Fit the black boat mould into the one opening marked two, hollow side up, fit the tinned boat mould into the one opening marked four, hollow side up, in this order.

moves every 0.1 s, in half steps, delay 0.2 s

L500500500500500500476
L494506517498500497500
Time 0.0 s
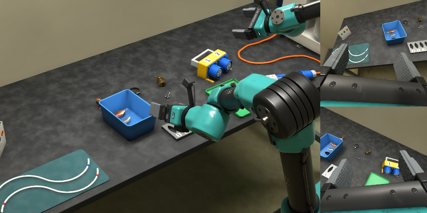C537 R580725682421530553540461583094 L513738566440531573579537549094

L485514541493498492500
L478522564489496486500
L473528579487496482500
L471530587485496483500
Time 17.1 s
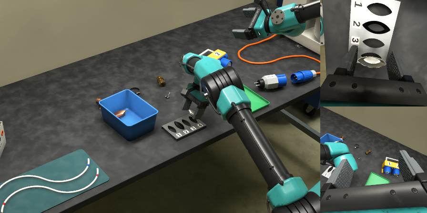C537 R580725682421530553541461583094 L540816662472593478439500580061

L500520500
L500516500
L500508500
hold
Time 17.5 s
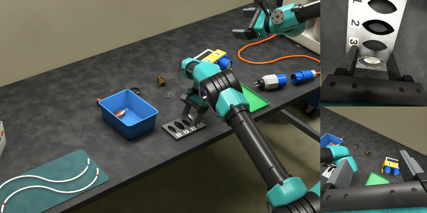C537 R580725682421530553541461583094 L540820662472593478439501579061

hold
L500500500501500502509
hold
L500500500500500500500
hold
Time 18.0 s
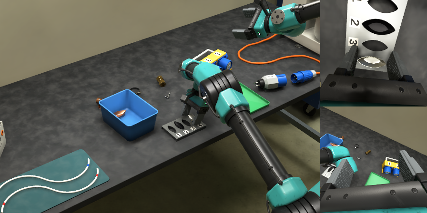C537 R580725682421530553541461583094 L540821662471593478439500579065

hold
hold
L500474500
L500446500
L501426495
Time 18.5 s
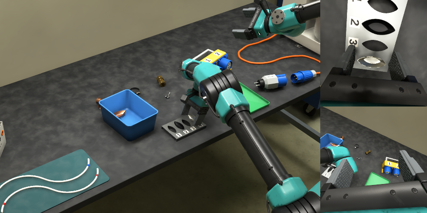C537 R580725682421530553541461583094 L540821662472593478439500579070

L504422488
L509422480
L511430475
L508444474
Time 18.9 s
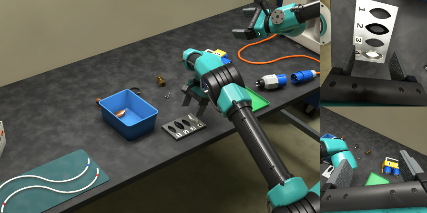C537 R580725682421530553540461583094 L541805660471593479439500579070

L507458477
L504478488
hold
hold
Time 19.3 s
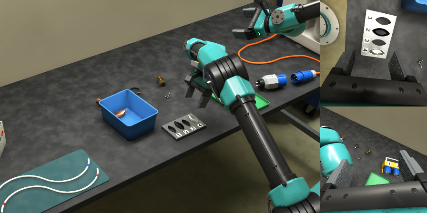C537 R580725682421530553540461583094 L543793655471593479439500579070

hold
hold
hold
hold
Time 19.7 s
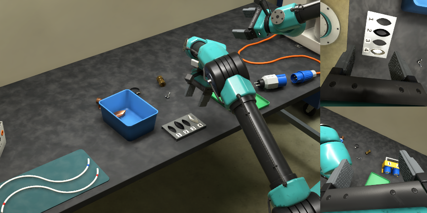C537 R580725682421530553541461583094 L543793655472593478439500579070

hold
hold
hold
hold
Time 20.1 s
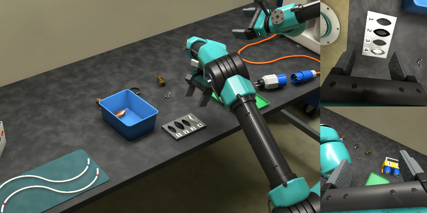C537 R580725682421530553541461583094 L543793655472593478439500579070

done
